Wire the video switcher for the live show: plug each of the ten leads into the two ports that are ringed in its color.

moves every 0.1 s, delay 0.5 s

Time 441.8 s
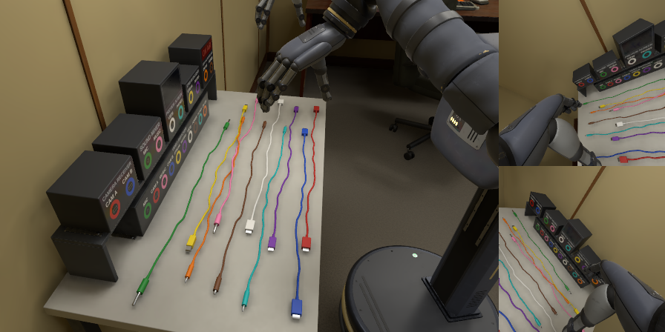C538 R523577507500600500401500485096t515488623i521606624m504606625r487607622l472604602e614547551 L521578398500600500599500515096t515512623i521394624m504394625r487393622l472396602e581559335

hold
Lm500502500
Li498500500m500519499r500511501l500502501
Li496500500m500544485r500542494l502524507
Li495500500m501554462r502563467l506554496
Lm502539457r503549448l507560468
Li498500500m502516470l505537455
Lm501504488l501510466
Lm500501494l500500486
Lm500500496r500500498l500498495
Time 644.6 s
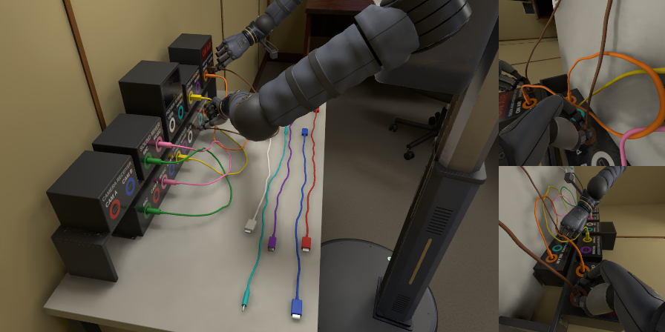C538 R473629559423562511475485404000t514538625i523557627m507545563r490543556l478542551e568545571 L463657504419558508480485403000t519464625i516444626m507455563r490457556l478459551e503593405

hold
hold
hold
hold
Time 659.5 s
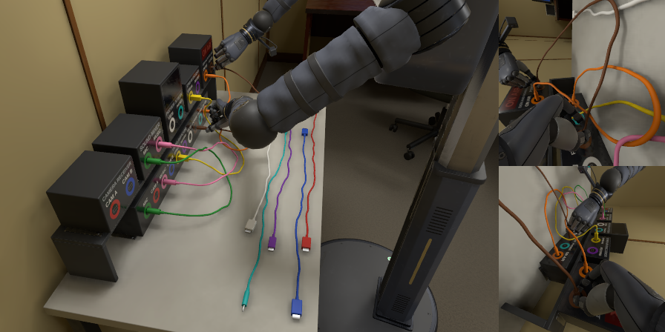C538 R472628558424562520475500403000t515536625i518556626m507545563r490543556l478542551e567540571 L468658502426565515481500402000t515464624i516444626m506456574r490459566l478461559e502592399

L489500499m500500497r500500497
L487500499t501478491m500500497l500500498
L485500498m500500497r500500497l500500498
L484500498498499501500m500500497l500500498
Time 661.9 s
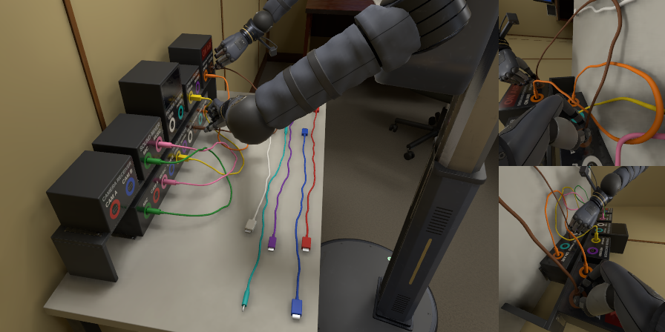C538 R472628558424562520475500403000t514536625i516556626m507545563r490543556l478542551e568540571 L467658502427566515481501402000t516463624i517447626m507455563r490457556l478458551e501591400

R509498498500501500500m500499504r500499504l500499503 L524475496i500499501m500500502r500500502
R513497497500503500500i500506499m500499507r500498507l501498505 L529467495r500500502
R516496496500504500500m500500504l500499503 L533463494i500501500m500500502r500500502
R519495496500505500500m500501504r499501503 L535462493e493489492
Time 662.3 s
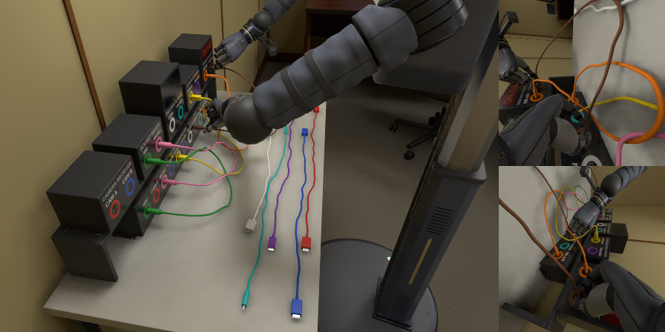C538 R472628558424562520475500403004t514534625i516559626m507545563r490543556l478542551e568540571 L467657502428567514481501402011t515472624i515435625m507455570r490459562l478460557e500590399

R522495495500507500500m500500502r500500502l500500502 L535462491m500501501r500501501e494489494
R525495494499508500500m500500502r500500502 L532465483500499500500r500501501e496492488
R526494493499507500500t500501499m499500502l501500502 L527469474500498501500e498494482
R523495492500506500500m499500502r500499501 L515479468499494501500
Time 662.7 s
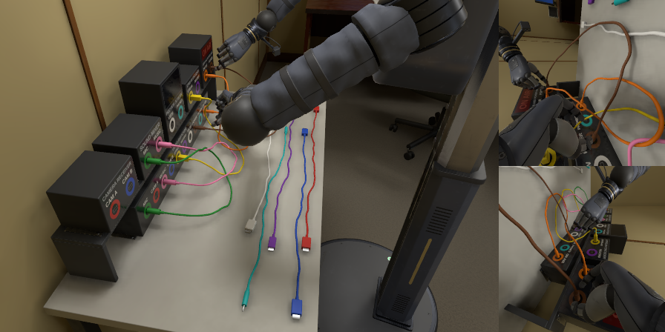C538 R476627558425562521473500404017t515524625i515569626m507544568r490541561l478540554e572539573 L476648501428567515481501402018t515476624i515430626m507456573r490459564l479461560e499588395

R520496492500506500500m500500502l500500502e544539502 L505490465499491500500
R519496494500506500500l500500501 L500496463500490500500
R518496494500508501500 L498499459500490500500
R520497492500509501500 L496500455499490501500
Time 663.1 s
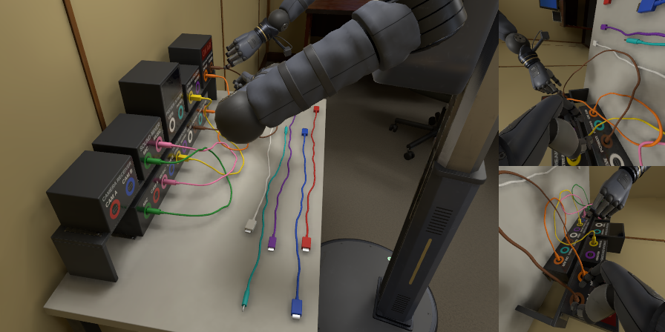C538 R485625556427563528463499407018t515524625i515570625m507544572r490541565l478539557e587543579 L491632496428567515481501402017t515476624i515431625m507456574r490460566l479461560e496584390

R522498489500508500500 L495501451499489501500e510494463
R521500486500507499500e523521491 L495501449500489500500e512490462
R519503484499507499500e520524489 L495502449500489500500e514489461
R517505483499507499500e517524488 L494501449499489501500e516488462
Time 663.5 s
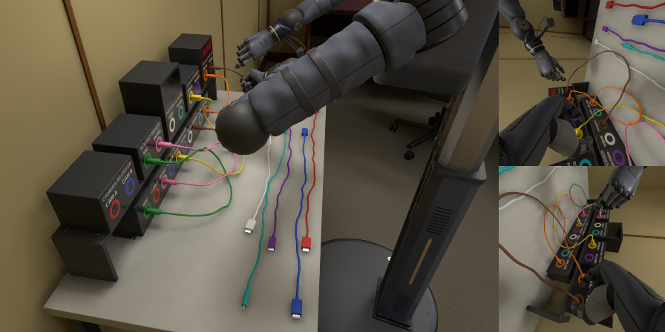C538 R495624553431563535455500411017t515525624i515570625m506543574r490540566l478539559e606558581 L495626481426567506492500400017t515476624i515431625m507457574r490460566l479461560e498583380

R513505484499506499500e512522488 L494501449499488501500e517486462
R510505487499505499500e510522487 L495501450499489500500e518483464
R508505489500504499500e509522487 L496501455500490500500e517482468
R506504491500503499500e508520487 L496501462500492500500
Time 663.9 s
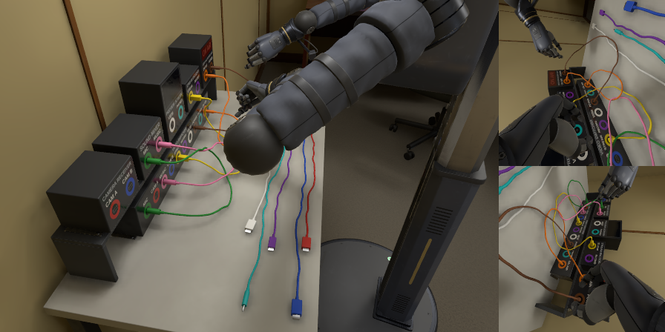C538 R504623549435563543445500417017t515525624i515570625m506544574r490540566l478539559e618569577 L493626460426567495507500400017t515476624i515431625m507457574r490460566l479461560e502581364

R504503494e506515490 L497501474499494500500
R503502497500501500500e504509493 L498500485499496501500
L499500493
hold
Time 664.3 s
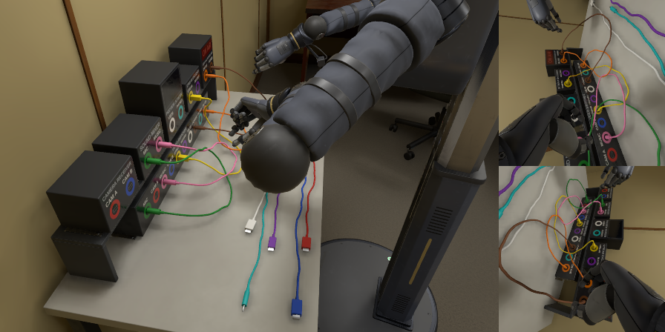C538 R510625542441565547437500422017t515525624i515570625m506544574r490540566l478539559e624579572 L491626437427566482524499403017t515476624i515431625m507457574r490460566l479461560e510574347

hold
hold
hold
hold
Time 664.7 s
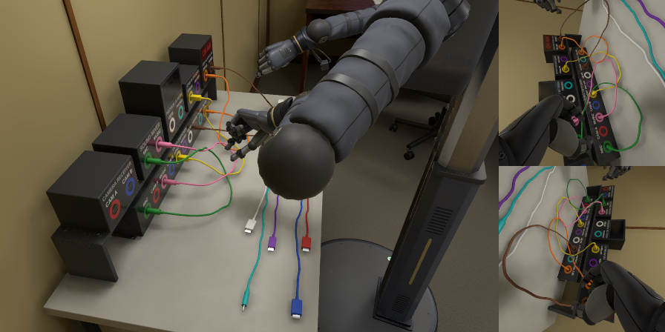C538 R512627539443566549435500424017t515525624i515570625m506544574r490540566l478539559e627585568 L490626425429566475533499405017t515476624i515431625m507457574r490460566l479461560e514569339

L501499500
hold
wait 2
B500500505
B500500519
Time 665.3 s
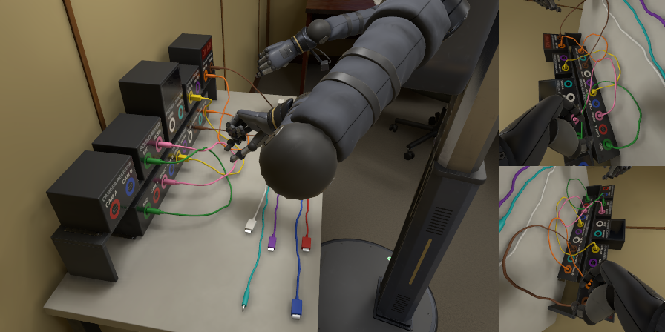C538 R512627539443565549435500424017t515525624i515570625m506544574r490540566l478539559e627585567 L490626424429566475533499406017t515476624i515431625m507457574r490460566l479461560e515569338

R500500499 B500500537
R499500498 B500500552
L500500498 B500500556
B500500551
B500500537
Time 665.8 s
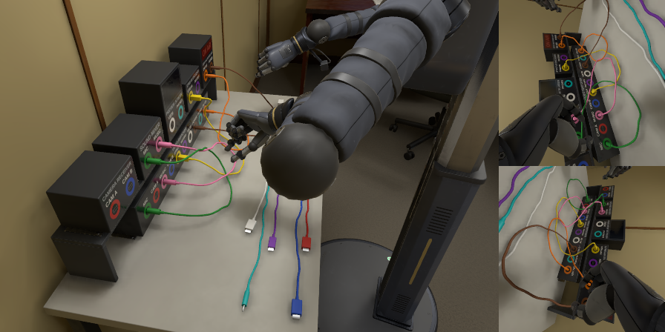C538 R512627539442565549436500423017t515525624i515570625m506544574r490540566l478539559e626585567 L490626423429565474534499406017t515476624i515431625m507457574r490460566l479461560e515569338

B500500518
L500500502
R501500502
hold
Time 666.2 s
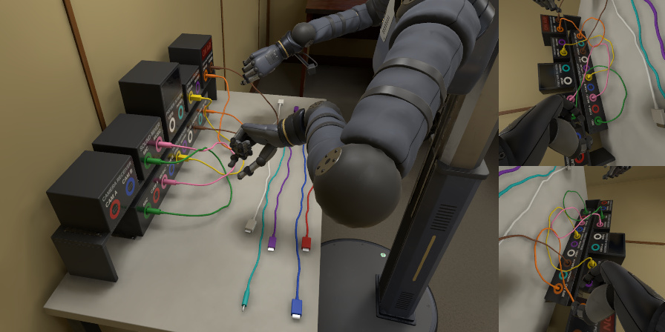C538 R498627523435565539448500415017t515525624i515570625m506544574r490540566l478539559e609585569 L494626406434566464548499412017t515476624i515431625m507457574r490460566l479461560e530569327

L500500500
hold
hold
hold
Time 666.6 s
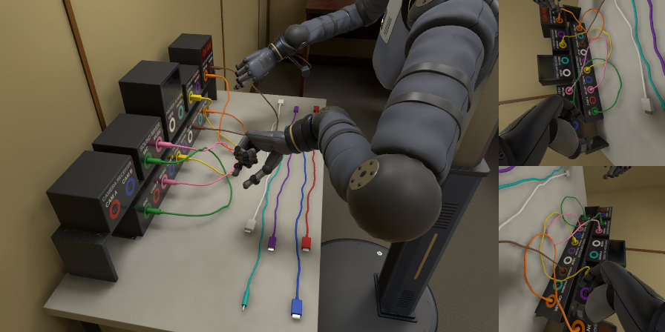C538 R494627518434565536452500412017t515525624i515570625m506544574r490540566l478539559e600586569 L496626400436566461552499414017t515476624i515431625m507457574r490460566l479461560e538569322

R500500500
R501500498499499500500
R502499493498497500500
R503498488497495501500e502501500
R504496483495492502500e503502499
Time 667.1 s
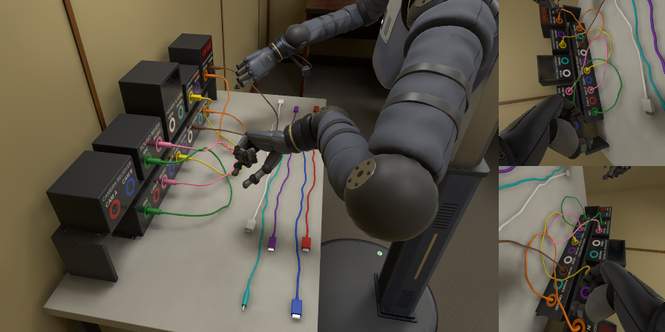C538 R494627518434565536452500412017t515525624i515570625m506544574r490540566l478539559e600585569 L496626401436566461552499414017t515476624i515431625m507457574r490460566l479461560e538569322

R506494479493490502500e504501499
R507491476491490504500e505500499
R508488473490489505500e505500499
R508483472488489507500e505500500
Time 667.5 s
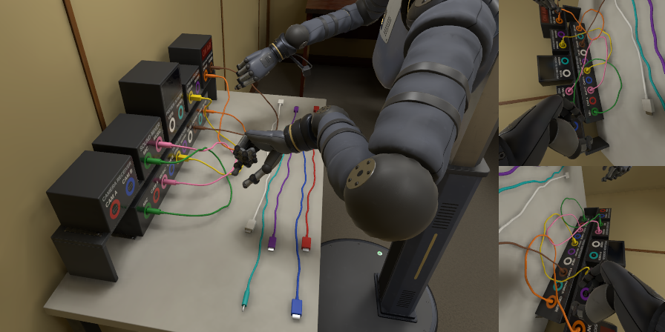C538 R495627517433566534454499411017t515525624i515570625m506544574r490540566l478539559e600585569 L496626401436566461552499414017t515476624i515431625m507457574r490460566l479461560e538569322

R507477473486490510500e506500500
R506472476484492512500e507500500
R504467482483495513500e507499499
R502464490483500514500e508499500
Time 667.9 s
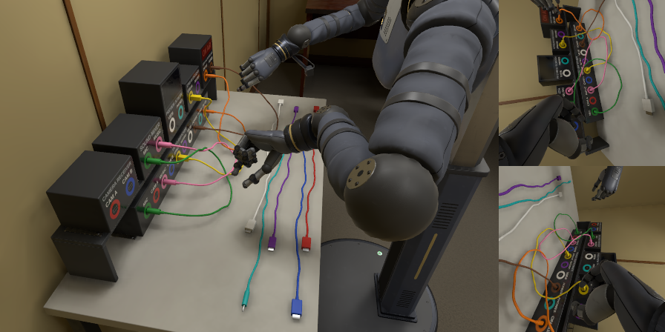C538 R496624509428566521464490407017t515525624i515570625m506544574r490540566l478539559e602585569 L496626401436565461552499414017t515476624i515431625m507457574r490460566l479461560e538569322

R500462498483505515500e508499500
R498463507483509514500e508499500
R494467519484515513500e508499499
R493473529486520510500e508499499
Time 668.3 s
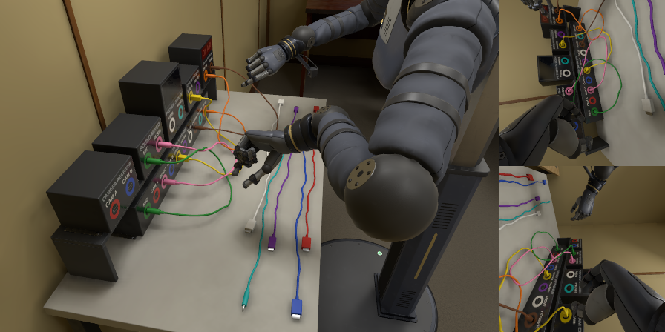C538 R499614495417556495483466408017t515525624i515570625m506544574r490540566l478539559e605586569 L496626401436566461552499414017t515476624i515431625m507457574r490460566l479461560e538569322

R494482538488524506500e509500499
R496493545491527502500e510500498
R499503550494530498500e509500498
R504513551496531492500e508500498
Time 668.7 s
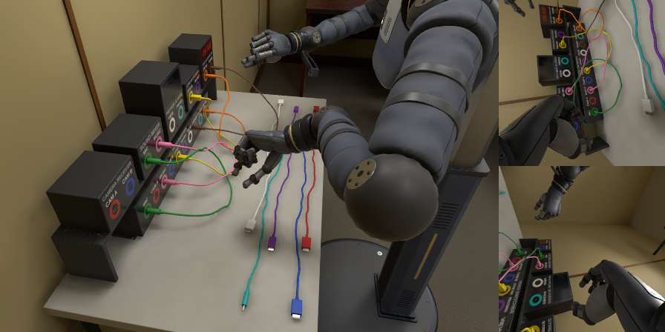C538 R499597494407535488488441420017t515525624i515570625m506544574r490540566l478539559e608585568 L496626401436566461552499414017t515476624i515431625m507457574r490460566l479461560e538569322

R509523550499530487500
R515531546501528483500
R521535541502525479500
R527537535503522477500
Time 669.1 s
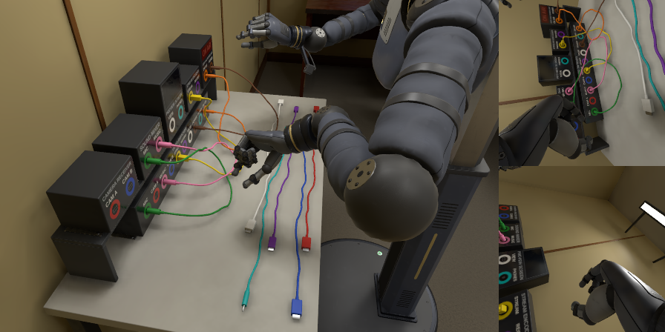C538 R496589511405526515471426439017t515525624i515570625m506544574r490540566l478539559e612585568 L496626401436566461552499414017t515476624i515431625m507457574r490460566l479461560e538569322

R531537529503519475500e507500498
R532534523503516475500e507502497
R532530517503512476500e505500498
R531526512503509478500e504499499
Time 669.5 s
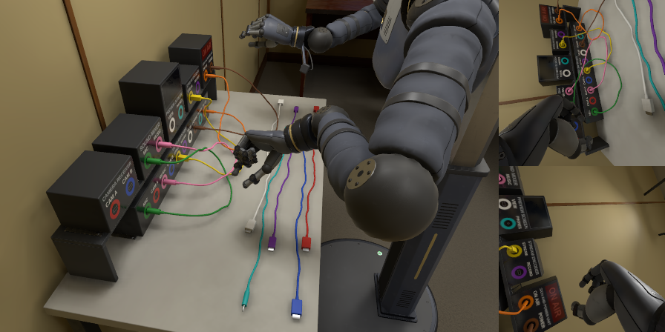C538 R501598533425541552436433461017t515525624i515570625m506544574r490540566l478539559e616584568 L496626401436566461552499414017t515476624i515431625m507457574r490460566l479461560e538569322

R528522508502507480500e503500499
R524517506501505483500e503500499
R518512504501503487500
R512507502501502492500
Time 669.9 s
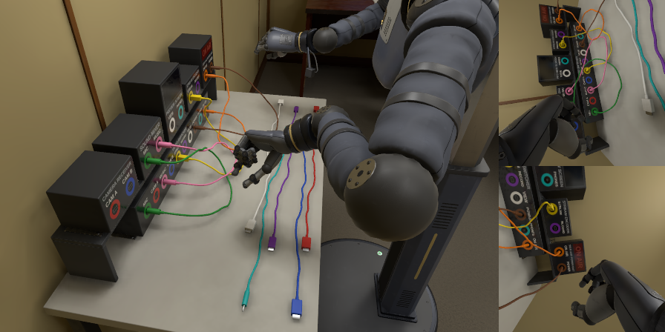C538 R515615547461559571409463481017t515525624i515570625m506544574r490540566l478539559e619583567 L496626401436566461552499414017t515476624i515431625m507457574r490460566l479461560e538569322

R506503501500502496500
R502501500500501498500
hold
hold
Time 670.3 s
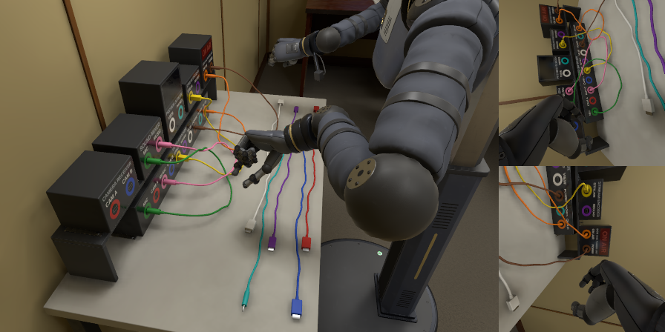C538 R528625552488564576401492491017t515525624i515570625m506544574r490540566l478539559e620582567 L496626401436566461552499414017t515476624i515431625m507457574r490460566l479461560e538569322

R500502501t500499500 L501503501500498500500
R500505502500501500500 L501506502500496500500
R499510503500503500500 L502512504500492500500
R498515504500504500500 L503518506499488501500
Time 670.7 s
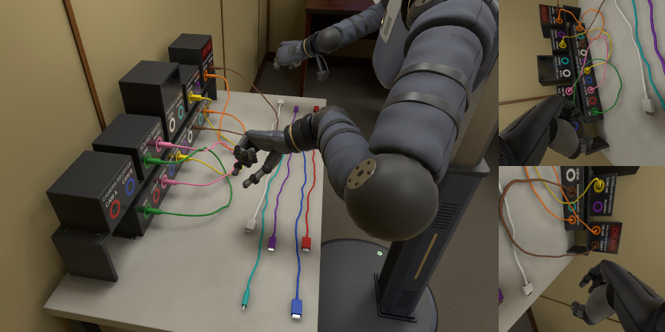C538 R532627552495564576400500493017t515525624i515570625m506544574r490540566l478539559e621583567 L496626401436566461552499414017t515476624i515431625m507457574r490460566l479461560e538569322

R498521506501506500500 L504522508499484501500
R498525508501507501500 L504525509499482501500
R498529509500508501500 L505526509499481501500
R498532509500508500500 L505527509499481501500e497533535
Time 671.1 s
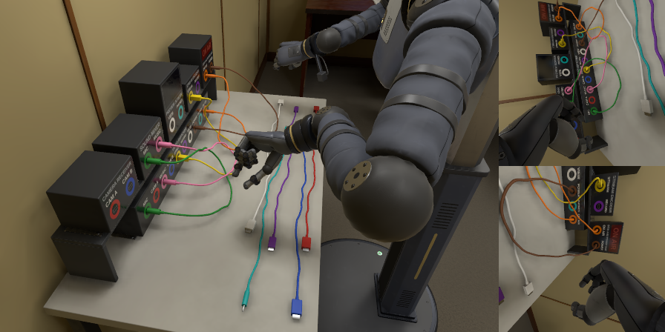C538 R532628553495564576400500494018t515524624i515570625m506544574r490540566l478539559e621583567 L496627401437566459554499416017t515476624i515431625m507457574r490460566l479461560e537571323

R497531509501508500500 L505527508500481500500e499530535
R497527508501508500500 L504526508500481500500
R498522506500506500500 L504524507499483501500
R499517505500504500500 L503520506499486501500
